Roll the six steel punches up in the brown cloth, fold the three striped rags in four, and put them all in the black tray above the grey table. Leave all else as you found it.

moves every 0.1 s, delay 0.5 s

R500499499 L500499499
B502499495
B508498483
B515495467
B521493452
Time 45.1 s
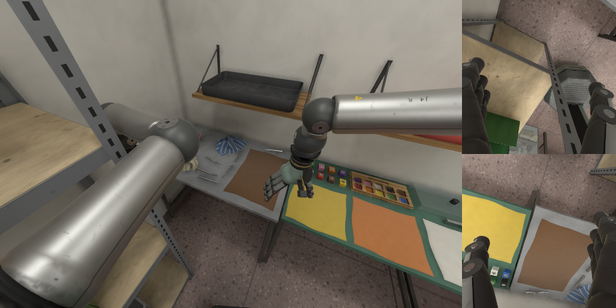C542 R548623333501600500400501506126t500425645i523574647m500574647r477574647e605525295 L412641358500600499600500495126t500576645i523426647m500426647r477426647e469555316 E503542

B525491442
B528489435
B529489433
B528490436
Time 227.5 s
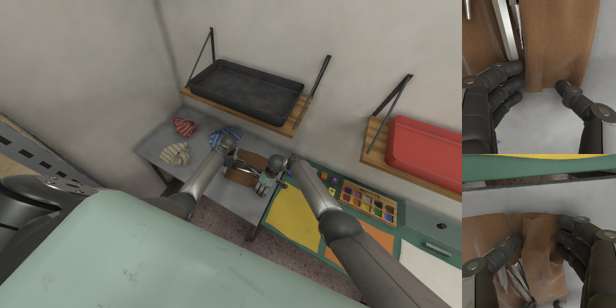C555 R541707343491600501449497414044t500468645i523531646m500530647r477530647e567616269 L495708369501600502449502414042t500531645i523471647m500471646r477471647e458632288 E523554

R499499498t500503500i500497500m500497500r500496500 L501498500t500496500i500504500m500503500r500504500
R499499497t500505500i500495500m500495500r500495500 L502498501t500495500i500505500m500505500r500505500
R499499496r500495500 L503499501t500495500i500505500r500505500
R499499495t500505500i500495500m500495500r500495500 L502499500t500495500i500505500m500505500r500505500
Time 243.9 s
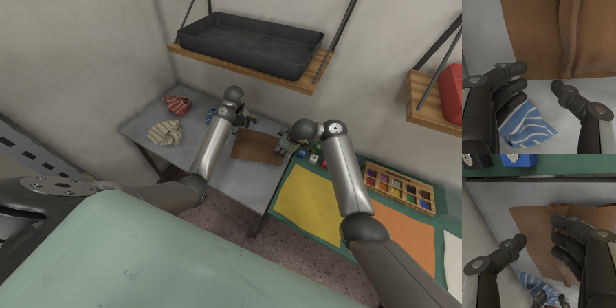C555 R558649368504588547450543424030t500475644i523523647m500523646r477523646e579614267 L510650393516595526452531418029t500524645i523477646m500477646r477477647e468624299 E523554

B505500510
B512500525
B518500537
B518500537
B512500524
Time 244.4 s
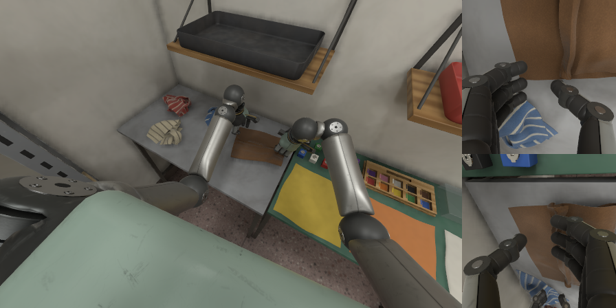C555 R558649368504588547450543424030t500475644i523523647m500523646r477523646e579614267 L510650393516595526452531418029t500524645i523477646m500477646r477477647e468624299 E523554

hold
hold
hold
hold
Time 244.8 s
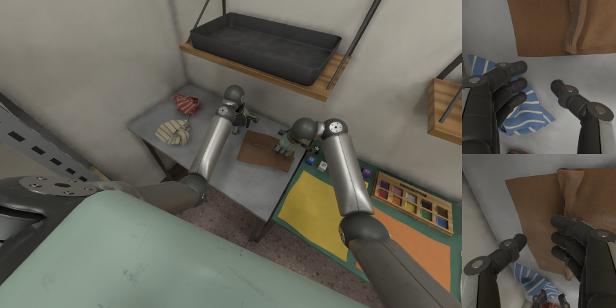C555 R558649368504588547450542424030t500475644i523523647m500523646r477523646e579614267 L510650394516595526452530418029t500524645i523477646m500477646r477477647e468624299 E523554

hold
hold
hold
hold
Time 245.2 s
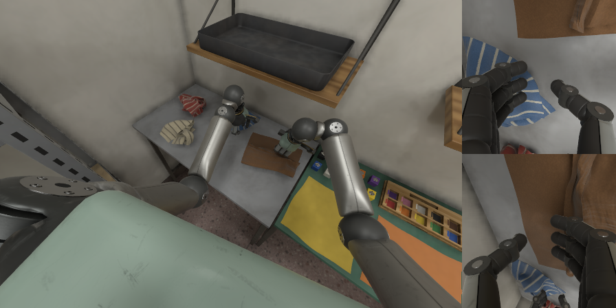C555 R558648368504588547450543425030t500475644i523523647m500523646r477523646e579614268 L510649393516595527452531418029t500524645i523477646m500477646r477477647e468625300 E523554

hold
hold
R510502500495500500500m500501500 L512502498496498502500r500501500
R519506501489500500500t500504500i500498500m500499500r500498500 L525505497493496503500t500496499i500502499m500502499r500502499
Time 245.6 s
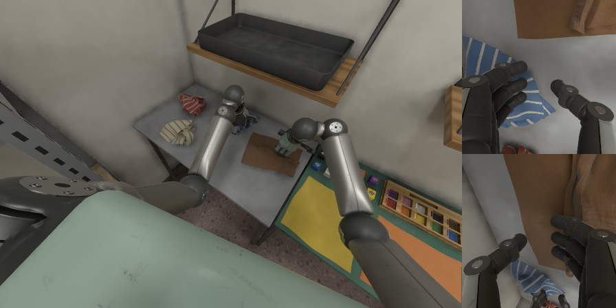C555 R558649368504588547450543424030t500475644i523523647m500523646r477523646e579614267 L510650393516595526452531418029t500524645i523477646m500477646r477477647e468624299 E523554

R522507502487499500500t500501500i500499500r500499500e493478524 L530506497492496504500t500499500i500501500m500500501r500501500
R520507501487499500500t500502500i500499500e488480522 L530506496491496504500t500496500i500502500m500502500r500502500
R519506501487499500500t500499500e491479521 L528506496491495503500t500494498i500503499m500503499r500504499
R517507501487499501500e497474520 L525507496492495503500t500501500i500500501m500501500r500500501
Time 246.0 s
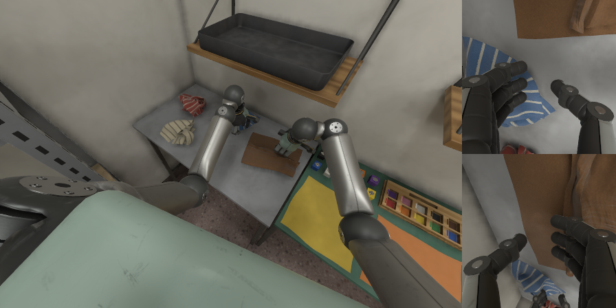C555 R560649368505590544450541423030t500475644i523523647m500523646r477523646e579613269 L512650393514596524453528417029t500524645i523477646m500477646r477477647e469623301 E523554

R514508501486499501500e501470520 L518507497494497503500m500499500r500499500
R510509500486499502500e502466521 L511507498496498503500i500499501
R506509500487499502500e502464520 L506508499497498503500t500502501r500499500
R504508500489499502500 L504507500498498502500
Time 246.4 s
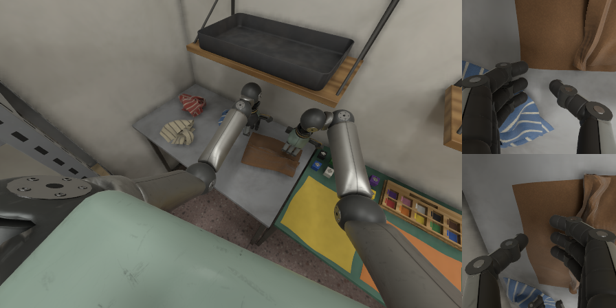C555 R570653369504597526451524416028t500477644i523522646m500522646r477522646e574604278 L525654392508599512457514411025t500521644i523479646m500479646r477479646e476615308 E523554

R503506499 L502506499t500501501
R502505497499500500500 L501505499
R501505497 L500504498500500500500
R500505497 L500504499
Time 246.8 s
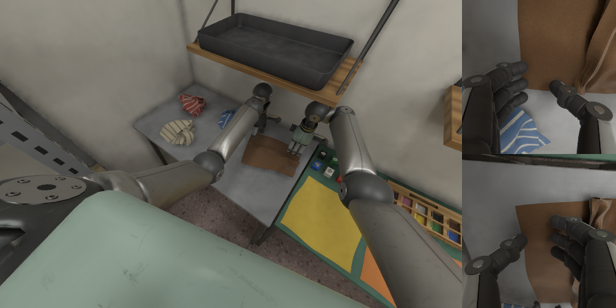C555 R575657370501600505452504412029t500476645i523522646m500522646r477522646e574589287 L530658391502600504461505408027t500523644i523478647m500478646r477478646e481608312 E523554

R500505497m500501500 L499503499
Rt500502500i500498500m500499500r500499500
Rt500505499i500497499m500497499r500497499
Rt500507498i500496499m500496499r500496499
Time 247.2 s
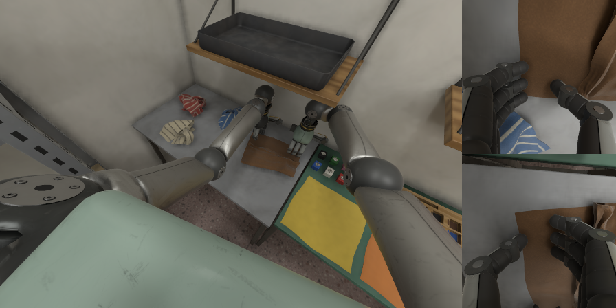C555 R576660370500600500452500412028t500477644i523522646m500522646r477522646e574584289 L531660391501600503462503408028t500524645i523478647m500478646r477478647e482607313 E523554

Rt500506499
Rt500503500m500498500
Rt500499501m500500501r500500501
Ri500500501
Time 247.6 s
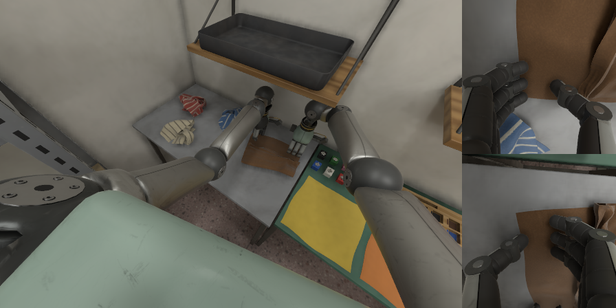C555 R576660371500600500452500412026t500478644i523521646m500522646r477521646e575584290 L531661392501600503462503408028t500523645i523478647m500478646r477478647e482607314 E523554

Rt500497502
Rt500496502
hold
hold
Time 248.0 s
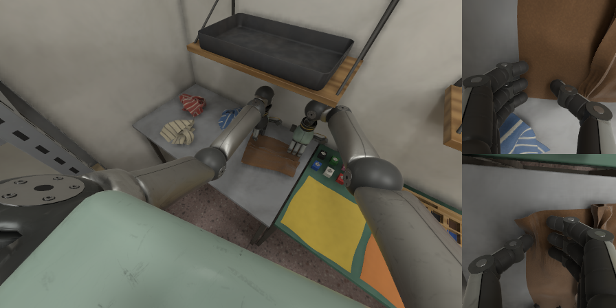C555 R576660371500600500452500412018t500483643i523518645m500519645r477518646e574584290 L531661392501600503462503408028t500524645i523478647m500478646r477478647e482607314 E523554

hold
hold
Ri500501501
Rm500501501
Rt500496502
hold
hold
hold
Lt500501500
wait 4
R499504496t500502500i500498500m500498500r500498500 L499501498t500497500i500504500m500503500r500503500
R498503495t500509497i500494499m500494499r500493499 L499501497t500495500i500506500m500504500r500505500
R498502494t500517493i500489497m500490497r500489497 L498501497m500504500
R498501494t500519491i500489496m500489496r500489496 L498500497t500496500i500506500m500504500r500505500
Rt500515493i500491497m500491497r500491497 L498500496t500496500i500506499m500504500r500505500
R498499496t500509496i500493498m500493498r500494498 L498500496t500496500i500506499m500504500r500505500
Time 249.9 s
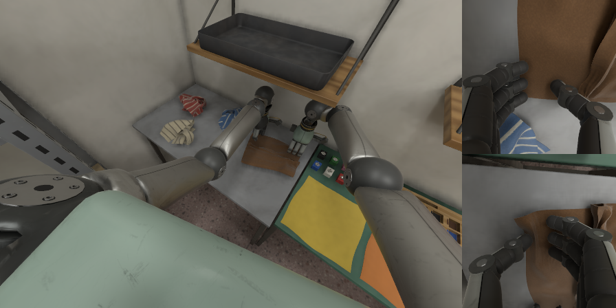C555 R576660371500600500452500412019t500482644i523518646m500519646r477519646e575584290 L531661392501600503462503408028t500524645i523478647m500478646r477478647e482607313 E523554

R498499495t500508497m500492498r500496499 L498500496t500496501i500505500m500504500r500505500
R498499494t500508497i500497500m500491498r500497500 L498500496t500496501i500504500m500504500r500505500
R498499495m500490497 L498500496t500496500i500504500m500504500r500505500
R498499495t500509496i500498500m500489497r500497500 L498500496t500496500i500505500m500505500r500505500
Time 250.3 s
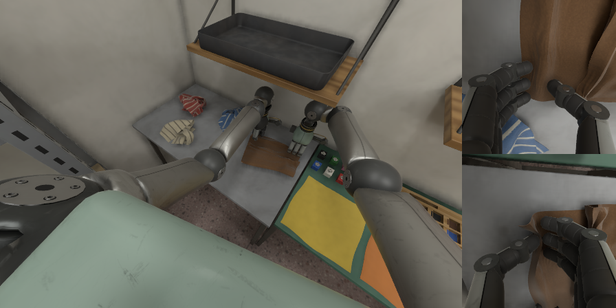C555 R575660369500600500452499412000t500495639i523508643m500511644r477508643e574586289 L531661390501600503462503408019t500519644i523485647m500483646r477484647e481608312 E523554

Rt500510496i500498500m500488497 Lt500496500i500505500r500505500
Rt500510495i500498500r500497499 Lt500496501i500505500m500505500r500505500
Rt500511495i500498500m500487496 Lt500496501i500505500m500505500r500505500
Rt500511494i500498499r500497499 Lt500496500i500505500m500505500r500505500
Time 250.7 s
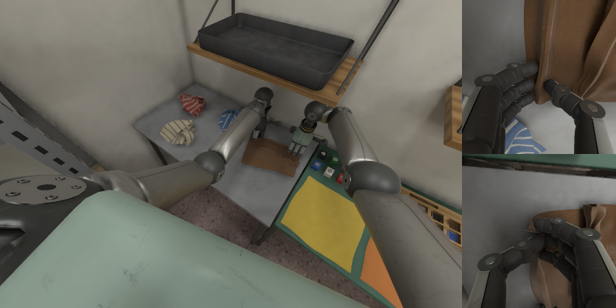C555 R575660368500600500452500412000t500497639i523503642m500512645r477504642e574587288 L530661389501600503462503408009t500514645i523490647m500487646r477489647e480610311 E523554

Ri500498500 Lt500495500m500506500r500505500
Rt500512494m500486496 Lt500499500m500507499
Rm500486495r500497499 Lt500494498i500503499m500505498r500503499
Rm500485495 Lt500485492i500508496m500510495r500507496
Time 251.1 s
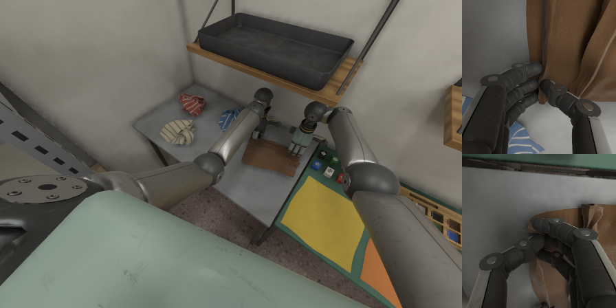C555 R575660368500600500452499412000t500497640i523501642m500513646r477502643e574587288 L530661388501600503462503408000t500509645i523495647m500491647r477495647e480610311 E523554

Rt500512493i500498499 Lt500477487i500512494m500514493r500510494
Rr500496499 Lt500475486i500512494m500516493r500510495
hold
Ri500499500 Lt500476486m500517493
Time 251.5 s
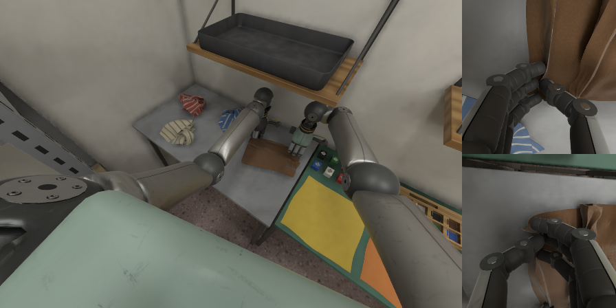C555 R575660368500600500452499412000t500497641i523499642m500513646r477501643e575587288 L530661389501600503462504408000t500509646i523499647m500492648r477500647e480610311 E523554

Rt500513493m500484495
hold
R500500498 L499499499
R499497497502501499500i500499500r500496498 L498496499
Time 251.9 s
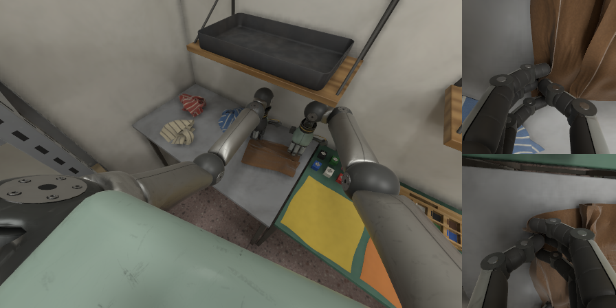C555 R574660368499600500452499412000t500498641i523498642m500513647r477501643e574587288 L530661389501600503462503408000t500507645i523504645m500491648r477510641e480610311 E523554

R499495496505501499500m500483494 L498494499501501499500
R499493495505501499500t500513493r500495498 L498492498
R499491495505501499500i500499500e497515492 L498492497
R499491496505501499500e494517491 L498492498500501499500
R499494496504501499500m500482493e495513493 L498494499
R500496497i500499500r500494498e499505497 L498496499
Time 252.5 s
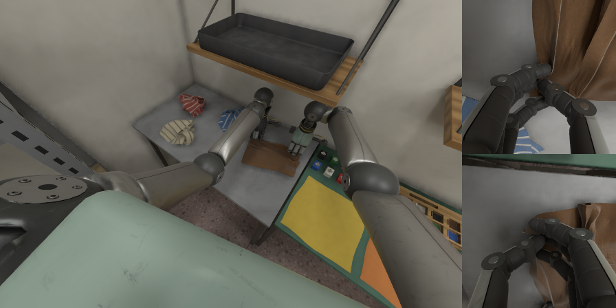C555 R574659367500600502452502412000t500499641i523497642m500513648r477501643e574591286 L530660388501600503462504408000t500506645i523505644m500490648r477511641e480611310 E523554

hold
Rt500513492
Rm500481493r500494497 L499499500
R499498497502499499500 L499498499502501499500
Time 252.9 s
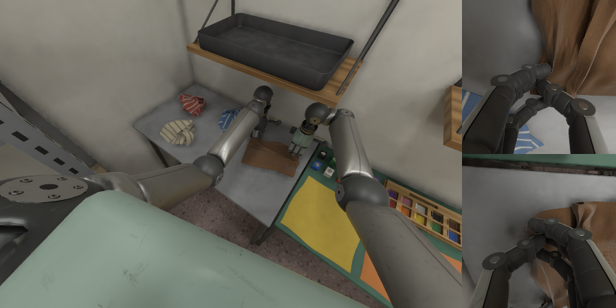C555 R573656366501600510451509413000t500499641i523496642m500514648r477501644e572598283 L530657388503600504460505408000t500505644i523505644m500489648r477511641e480612309 E523554

R499495495505498497500e494517490 L498495497506501497500
R498493493508498496500e489525485 L496493495509501495500
R497492493509497496500t500514492e489526482 L496492494510502495500
R499492494509497496500e494524481 L496492494510502495500
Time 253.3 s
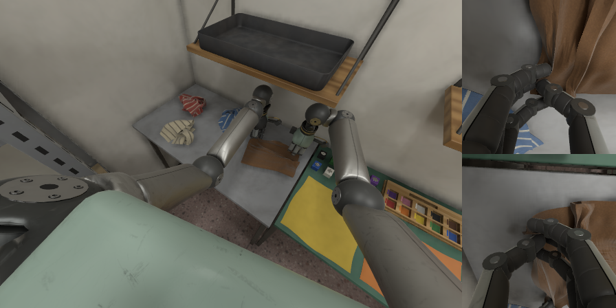C555 R573656366502599510451510414000t500499641i523495642m500514648r477501644e572598283 L530657387503600504460505408000t500505644i523505644m500489648r477511641e480612309 E523554

R499493494510498496500i500499499e499521479 L497492494510502495500
R499493493510498496500r500494497e503522478 L497493494510502495500
R499492493510499496500e507520477 L496492494510501494500
R499491494510500497500e513518476 L496492494509500494500
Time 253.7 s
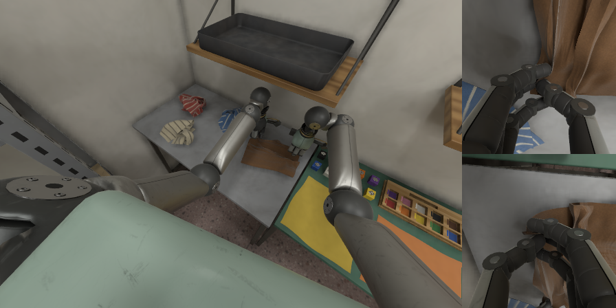C555 R573654365506598521455522414000t500499641i523495642m500513648r477501644e567608277 L529655386509598515460517410000t500505644i523505644m500489648r477511641e476619303 E523554

R499491494511500497500e519516474 L496492494509500494500
R499491494511500497500e526512474 L496492495510500494500
R499492494511500497500e532507476 L496493495510500495500
R499492494510501497500 L496492494509500495500
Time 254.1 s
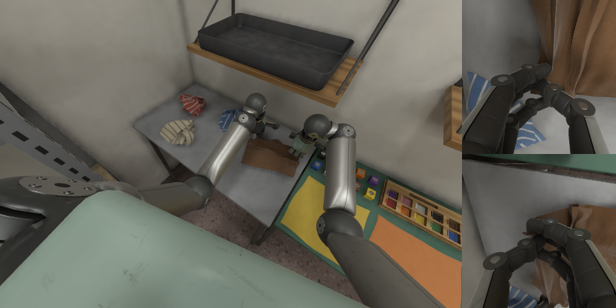C555 R572651363511593535459537417000t500499641i523495641m500514649r477501644e566618267 L528651384518594529460534415000t500505644i523505644m500489648r477511641e470625296 E523554

R499491493509501497500 L495491494508500495500
R499489493508500497500 L495490494508500496500
R499489493508500498500m500480492 L495489493507501496500
R499489493508500498500 L495489493507501496500
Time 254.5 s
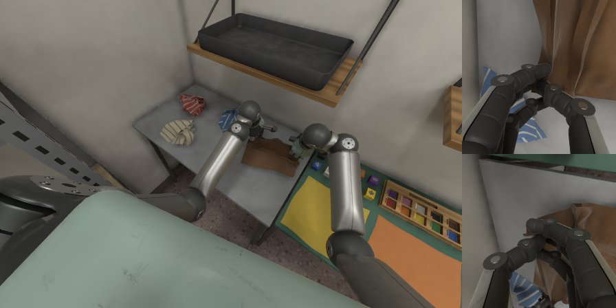C555 R571647361515585550461551424000t500500641i523495641m500514649r477501644e575623256 L527648382525587542464548420000t500505644i523505644m500489649r477511641e465631289 E523554

R499489493508500498500 L495489493507500496500
R499491494506500498500 L495491495506500497500
R500496497503500499500 L497495497503500498500
L498498500
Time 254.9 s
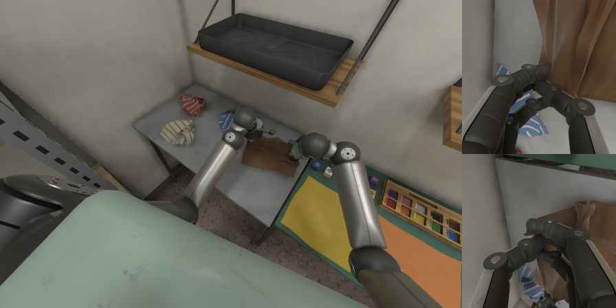C555 R569643358518578560463562431000t500500641i523495641m500514649r477501644e587623249 L526644379531580551467559427000t500505644i523505644m500489649r477511641e460634283 E523554

R502499500
hold
hold
hold
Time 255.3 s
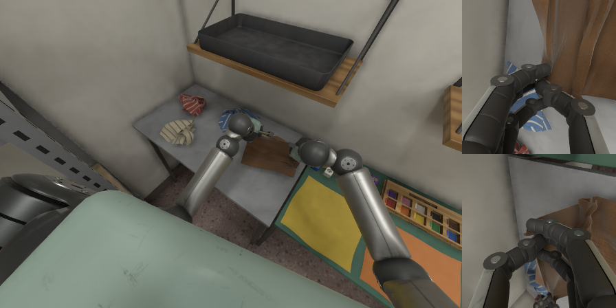C555 R568640356520572566465568436000t500500641i523495641m500514649r477501645e596620246 L525641377535575557470566431000t500504644i523505644m500489649r477511641e456635279 E523554

R501497498501501500500 L497497498501500500500
R500495496 L496495496
R499494495501500499500 L496493495501500499500
R499493496502500499500 L497493496502500499500
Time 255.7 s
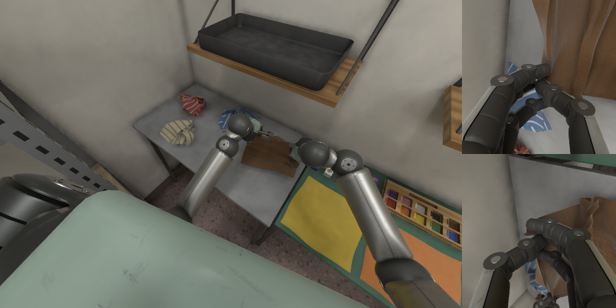C555 R568640356520572566465569436000t500500641i523495641m500514649r477501645e596620246 L525641377535575557470566431000t500504644i523505644m500489649r477511641e456635279 E523554

R500493496 L497493496
R500494496501500500500 L497493496502500499500
R499494496501500500500 L497493495
R499493496502501500500 L497493495
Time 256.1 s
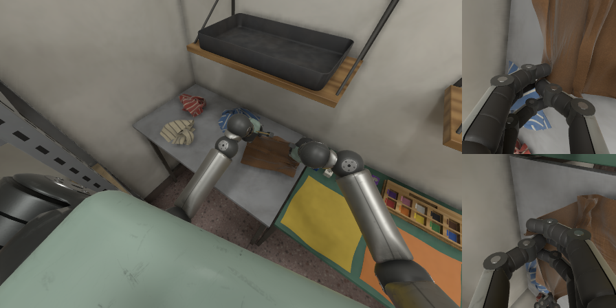C555 R567638355520571567465569437000t500500641i523495641m500514649r477501645e596621245 L525639376536574557471567432000t500504644i523505644m500489649r477511641e455636278 E523554

R499493496 L497493495501500500500
R500494496501500499500 L497493495502500499500
R500496497501500499500
Lt500480488
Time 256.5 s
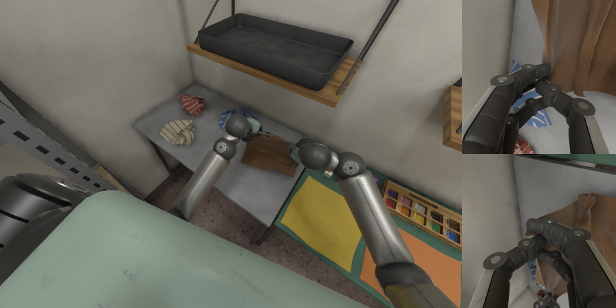C555 R567636353520570569466571438000t500500641i523495641m500514649r477501645e596621244 L524637374537572559472569433000t500504644i523505644m500489649r477511641e453636277 E523554

hold
hold
hold
hold
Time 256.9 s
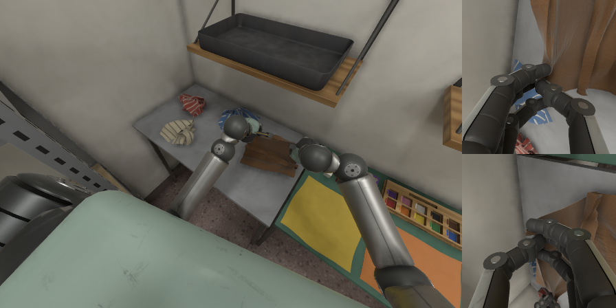C555 R566633352521568570466572440000t500500641i523495641m500514649r477501645e596622243 L523634372537571560472570435000t500504644i523505644m500489649r477511641e451637276 E523554

hold
R500497498 L498496497
R499494495501500500500 L496494495501500500500
R498493493 L495493494
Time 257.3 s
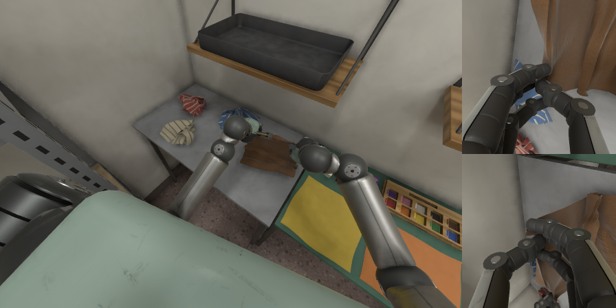C555 R566633351521568570466572440000t500500641i523495641m500514649r477501645e596622243 L523634372537571560472570435000t500504644i523505644m500489649r477511641e451637276 E523554

R498493493501501500500 L496493493501500499500
R498493494501501500500 L496493493501500499500
R498494494501500499500 L496493494
R498494493501500499500 L496493494501500500500
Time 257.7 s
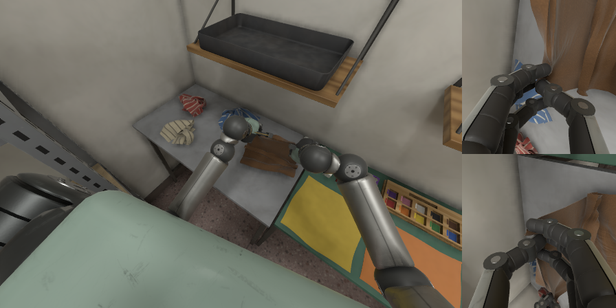C555 R565632350521568571466573440000t500500641i523495641m500514649r477501645e595622242 L523633371537570561472571435000t500504644i523505644m500489649r477511641e450637276 E523554

R498493493 L496493493502500500500
R498494494501501500500 L495493493502500499500
R497494494502500500500 L495493494
R498493494 L496493494501500500500
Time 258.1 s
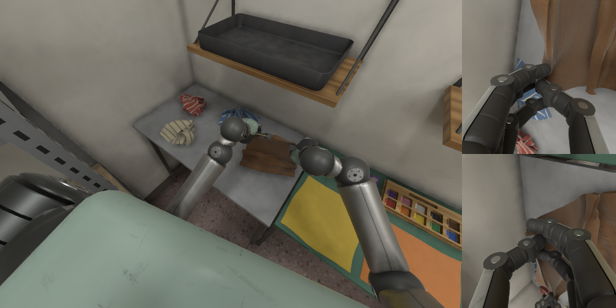C555 R564630348521567572467574441000t500500641i523495641m500514649r477501645e593625241 L521631369538569561473572436000t500504644i523505644m500489649r477511641e449637275 E523554

R499494494501500500500 L497494494501500500500
R499496496 L497495496
hold
hold
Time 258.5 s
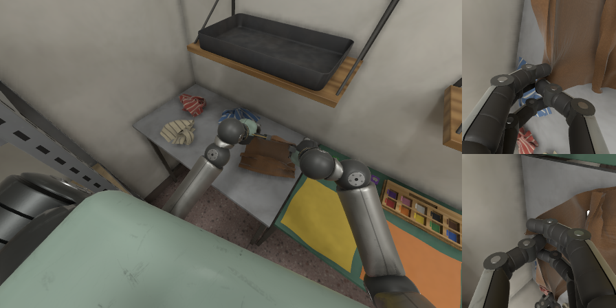C555 R563627345522565573467575443000t500500641i523495641m500514649r477501645e591626239 L520628366539568563474573437000t500504644i523505644m500489649r477511641e446637274 E523554

hold
hold
hold
hold
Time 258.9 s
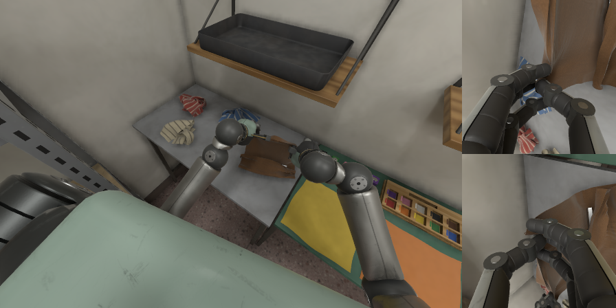C555 R562626344521564574467576443000t500500641i523495641m500514649r477501645e589627238 L519626364539567563474574438000t500504644i523505644m500489649r477511641e444637274 E523554

hold
hold
hold
hold
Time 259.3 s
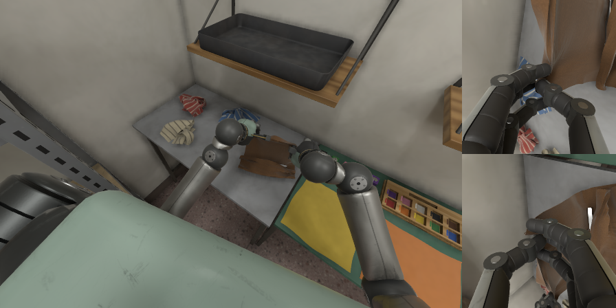C555 R562626343521564573467576443000t500500641i523495641m500514649r477501645e589627238 L519627364539567563474574437000t500504644i523505644m500489649r477511641e444637274 E523554

hold
hold
R497501494500498502500 L496500491500503500500e512503486
R495502487499496503500 L492501482499506500500e523505468
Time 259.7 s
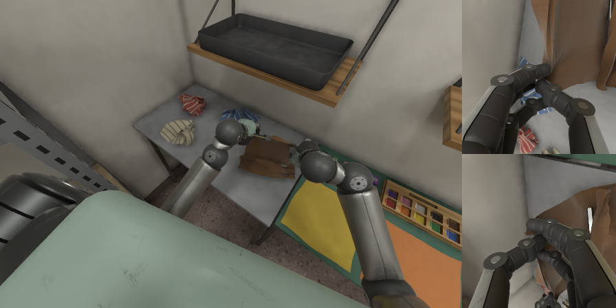C555 R562626343521564573467576443000t500500641i523495641m500514649r477501645e589627238 L519627364539567563474574437000t500504644i523505644m500489649r477511641e444637274 E523554

R494501484499495504500 L491501477498506500500e527503460
R493502484499495505500 L491501479498506500500e526500462
R493504485499496504500 L491504481498505501500e523498467
R494505484498497503500 L491505481498505501500e514498472
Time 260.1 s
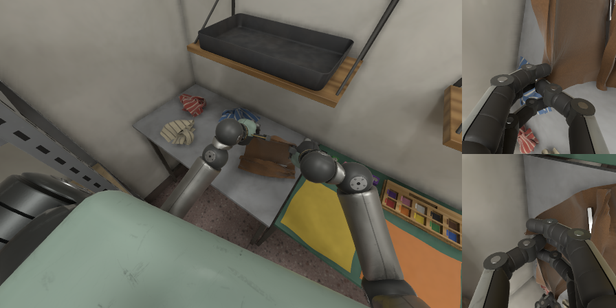C555 R562626342520565574467575443000t500500641i523495641m500514649r477501645e588628236 L519627363540567562473574438000t500504644i523505644m500489649r477511641e446638271 E523554

R494506483497498502500 L491506481498503502500e497500483
R493508481496500501500e471504485 L492508480497501502500
R493509482496500500500e483502486 L492510481497500503500
R494509483496500500500e483501488 L493510482497500503500
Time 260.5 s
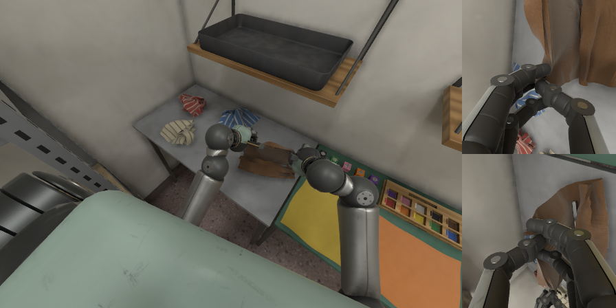C555 R559627336510567574467572439000t500500641i523495641m500514649r477501645e570636228 L515628354546569556468571438000t500503644i523505644m500489649r477511641e458638254 E523554

R494511483495500500500e483501488 L493512483497500503500
R494513484494501501500e485501488 L494513483497500503500
R495515485494501501500e488500489 L494514484497500503500
R495515487495500501500e491500491 L494515486497500503500
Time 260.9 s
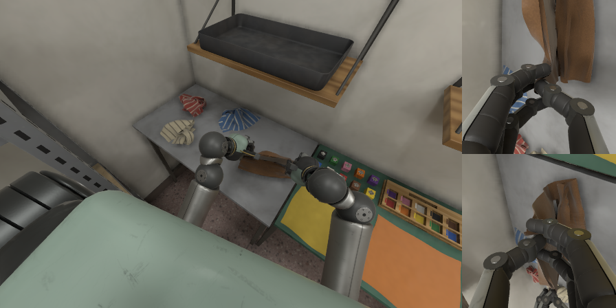C555 R556631329508571570467568435000t500500641i523495641m500514649r477501645e555638222 L512632346545573552464568436000t500503644i523505645m500489649r477511641e452638248 E523554

R496516488494500501500e492500492 L495517487496500504500
R497518489493500501500e490500495 L496518488495500504500
R497519491492500501500e487499498 L496519490495500504500
R497519493492500501500e485498502 L497519492495500504500
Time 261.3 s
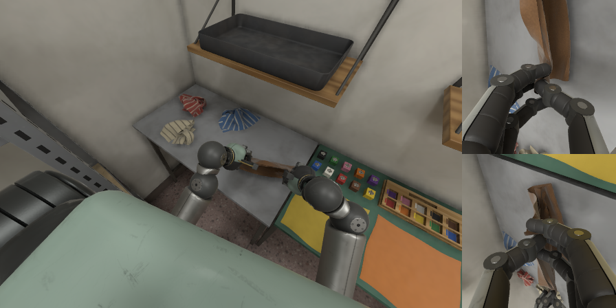C555 R554637322507576564466562430000t500500641i523495641m500514649r477501645e548639216 L510638339542577549461564433000t500503644i523504645m500489649r477511641e441638247 E523554

R497520494492500501500e487498503 L497520493495501505500
R498519494492500501500e493499501 L497519493495501505500
R499511496495500501500e499500500 L498512495497500503500
R500503498498501500500
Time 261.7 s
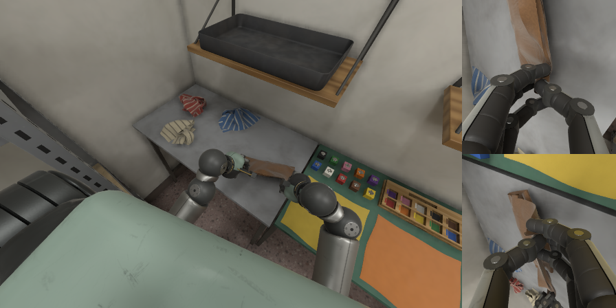C555 R552645318506583556465554424000t500500641i523495641m500514649r477501645e544638213 L508646334537582544458557429000t500503644i523504645m500489649r477511641e435638247 E523554

hold
hold
hold
hold
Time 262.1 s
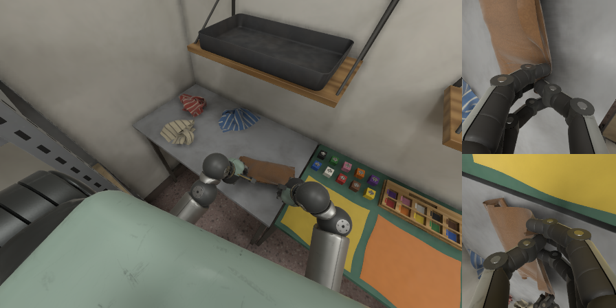C555 R551653315505588547465546418000t500500641i523495641m500514649r477501645e540638213 L507653331533586538455550426000t500503643i523504645m500488649r477511641e433638247 E523554

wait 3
R500503499498500500500 L499504498499500502500
R499507498496500499500 L498509496497500503500
R498509497496501498500 L497511496496500503500
R498509496496501498500 L497510496497500503500
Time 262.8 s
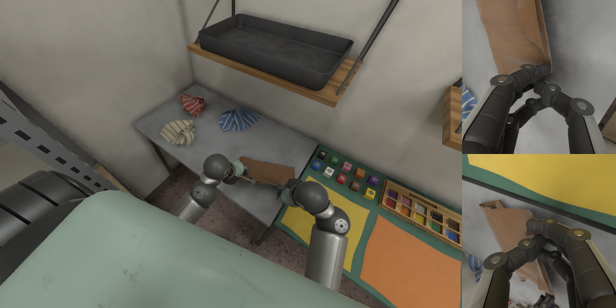C555 R551653315506588546464545418000t500500641i523495641m500514649r477501645e541638213 L507653331533587538455550426000t500503643i523504645m500488649r477511641e433638247 E523554

R500505497 L498506497
R500501499499500500500 L498502498499500501500
L499500499
hold
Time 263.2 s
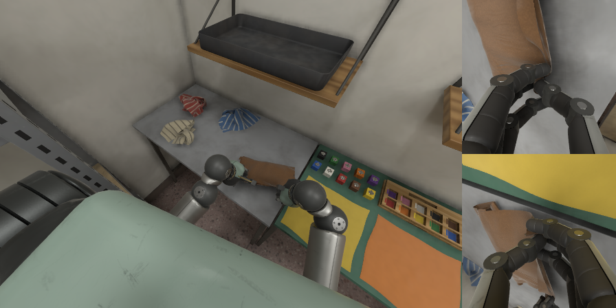C555 R551656314507590542465542416000t500500641i523495641m500514649r477501645e542638214 L507657330530589535454545424000t500502643i523504645m500488649r477511641e433638248 E523554

hold
hold
hold
hold
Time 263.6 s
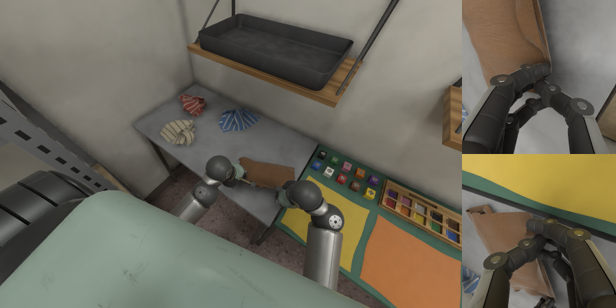C555 R550657313507591540465540415000t500500641i523495641m500514649r477501645e542638214 L506658329529590533453543423000t500502643i523504645m500488649r477511641e433638248 E523554

Re508501498
Re516502495
R501499500e521502493
Re522502494
Re521502494
R501499500e521501495
